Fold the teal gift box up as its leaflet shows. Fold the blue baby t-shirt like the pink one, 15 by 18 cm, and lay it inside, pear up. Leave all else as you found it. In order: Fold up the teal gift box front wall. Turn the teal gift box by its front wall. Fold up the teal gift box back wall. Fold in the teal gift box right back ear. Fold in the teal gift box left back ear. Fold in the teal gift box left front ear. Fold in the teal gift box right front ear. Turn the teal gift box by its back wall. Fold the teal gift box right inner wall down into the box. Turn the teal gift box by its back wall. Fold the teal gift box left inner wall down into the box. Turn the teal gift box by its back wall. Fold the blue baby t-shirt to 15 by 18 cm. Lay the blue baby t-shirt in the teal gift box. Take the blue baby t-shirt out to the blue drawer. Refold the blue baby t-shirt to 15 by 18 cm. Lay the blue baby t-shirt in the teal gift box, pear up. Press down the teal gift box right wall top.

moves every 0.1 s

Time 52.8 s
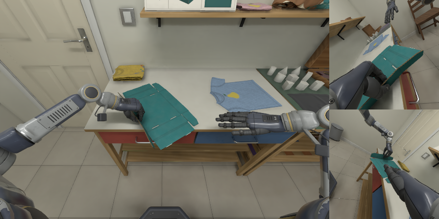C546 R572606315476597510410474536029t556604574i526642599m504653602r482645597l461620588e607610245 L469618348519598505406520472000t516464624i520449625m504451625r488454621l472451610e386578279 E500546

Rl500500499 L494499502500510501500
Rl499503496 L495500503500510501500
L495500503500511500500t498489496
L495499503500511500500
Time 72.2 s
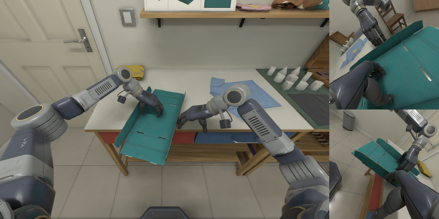C546 R530618334502600499404502527096t515487623i521606624m504604626r488607622l472602603e602600279 L482624361500600501401499512060t515490625i521416625m504415625r488416622l472413609e412573305 E500546

R486497503m500503499 Li500500501
R486498503l500502499 Lm500497502
R487500504m500504499 L497510499
R487501504500500499500m500505499
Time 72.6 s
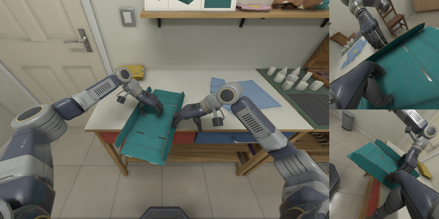C546 R525617335502600500404502527096t515487623i521605624m504604625r488607622l472604603e600599283 L482624361501600501401501512060t515491624i521416625m504415625r488416622l472413609e411573305 E500546

R487503503m500506499 Li499499500
R487504503499500498500 Lm500498501
R488505503i500503499e496495509
R489506502i499504499m500507499
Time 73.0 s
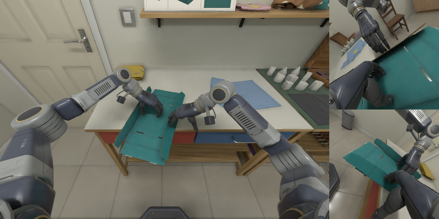C546 R520618337504600499404504527096t515487623i522601625m504602625r488605622l472604602e597597287 L482624361501600501401501512060t515491624i521417625m504415625r488416622l472413609e411573305 E500546

R492506502500500499500i499506498 Lt500503501
R494506501i499508497m500510499r500503499
Ri499510496m500511498r499504499
Ri499511495m500513498 Lt501501500i500497500
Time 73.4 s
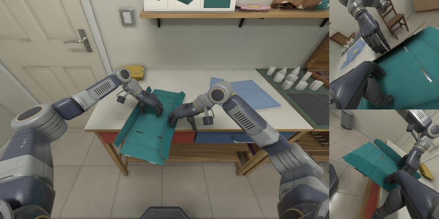C546 R519618337503600500404503527096t515487623i521599626m504601625r488604622l472604602e596597288 L481624361500600501401500512060t514492625i521417625m504416625r488416622l472413609e411573306 E500546

Ri499513495m500514498r499505499
Ri499514494m500515498r499506499 Li500496501
Ri499514494m500515498 Lt502500500
Ri499514494m500515498r499505498
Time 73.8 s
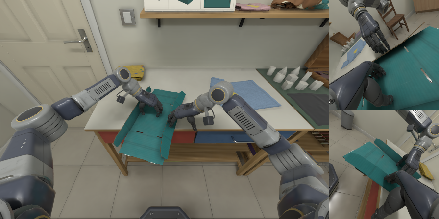C546 R520618337503600500404503527096t515488623i521603625m504603626r488606622l472604602e597597288 L481623361501600501401501512061t514492624i521418626m504416626r488416622l472413609e411573306 E500546

Ri499514494m499516497r499505498 Lt502499500i501495500m500496501
Rm499516497r499505498
Ri499514494m499517497 Li501494500
Lt503498500
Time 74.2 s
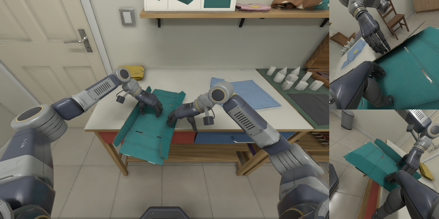C546 R520618337503600500404503527096t515487623i521606624m505605626r487610621l472604602e597597288 L481623362501600501401501512061t514493624i521418626m504416625r488416622l472413609e411573306 E500546

Rm499517496r500501500
Rr500499500 Lt503497500i501493500
Ri500509495r500497501
Ri500505497
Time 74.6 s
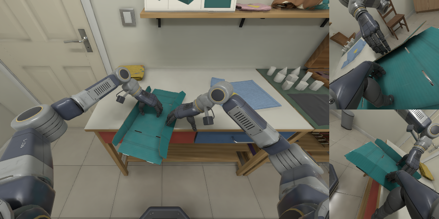C546 R519618337503600500404503527096t515488623i520612621m504608625r487609621l472604602e597597288 L481624361501600501401501512063t516493624i521415626m504415625r488416622l472413609e411573305 E500546

Ri500503498r500498501 Lt501496500i500496499
Ri501500500m498513497
Ri501497502 Lt501495500m500497501
Ri501495502 Li500503500
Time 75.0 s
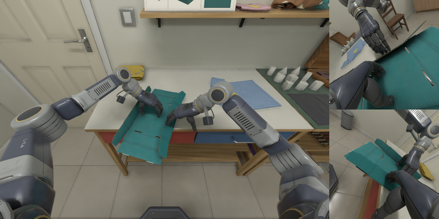C546 R519618337503600500404503527096t515488623i520612621m504608625r487607622l472604602e597597288 L481624361500600501401500512065t516493624i521411625m504416625r488416622l472413609e411573305 E500546

Ri501492503 Lt501493501i500504501
Ri500492503m498513497 Li500504501
Ri500498502 Lt500492501i500504501
Rm498513497 Li500505500
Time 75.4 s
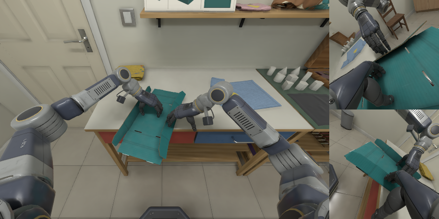C546 R519618337503600500404503527096t515488623i521605624m504607625r487607622l472604602e597597288 L481623361500600501401500512064t515493625i521413626m504416625r488416622l472413609e411573305 E500546

Lt500492500
Ri500501500m499512497 Lt500491500i500506500
Lm501496502
Lt500490500i499506500
hold
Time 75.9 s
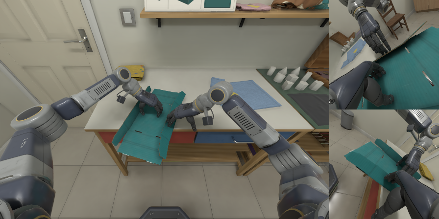C546 R519618337503600500404503527096t515488623i521606624m504607625r487607622l472604602e597597288 L481623361500600501401500512061t515492625i521416625m504416625r488416622l472413609e411573305 E500546

Lt500491499
Lt500492499
Rm499512498 Li500502500m501495501
hold
Lt500497500i501501500
hold
Lt500498500i501500500m500495501
Lt499499500
Lt499500500
Lt499501500i500499500
Rm498512499
Lt499502500
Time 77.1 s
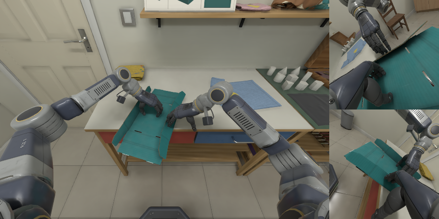C546 R519618337503600500404503527096t515487623i521606624m504607625r487607622l472604602e597597288 L481624361501600501401500512055t515487624i521418625m504416625r488416622l472413609e411573305 E500546

Lt499503501i501498501
Lm500494502
Lt499504501i501497501
Lt499505500i501496500
Rm499512497
Lt499506500i501496500
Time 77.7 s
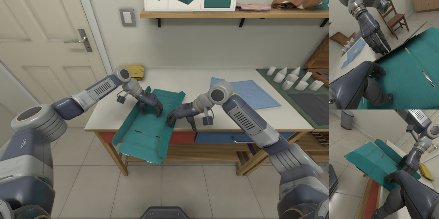C546 R519618337503600500404503527096t515487623i521606624m504607626r487607622l472604602e597597288 L482623361501600501401501512057t515488624i521416626m504416626r488416622l472413609e411573306 E500546

Li501497500m500494501
Lt500506500
Rm499511497 Lt500507500
hold
Lt500508500i500498500
Lm500493501
Lt500509500
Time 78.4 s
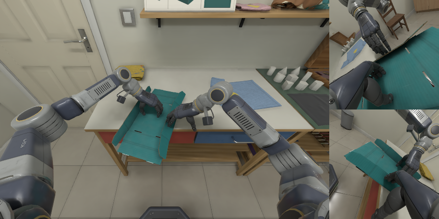C546 R519618337503600500404503527096t515487623i521606624m504607625r487607622l472604602e597597288 L482623361501600501401500512059t515490624i522415626m504416625r488416622l472413609e411573305 E500546

hold
Rm499511498 Li499499500
hold
Rm499511499
Lt500503500
Lt500502499i499500499
hold
Lt500501500m501493501
hold
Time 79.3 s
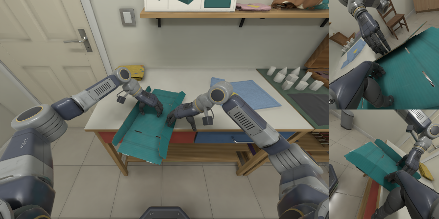C546 R519618337503600500404503527096t515487623i521606624m504606625r487607622l472604602e597597288 L482624361501600501401500512063t515494624i520415625m504416625r488416622l472413609e411573305 E500546

Lt500499500i500501500
Li501501501
Lt500499501
Lt500498501
Lt500498501
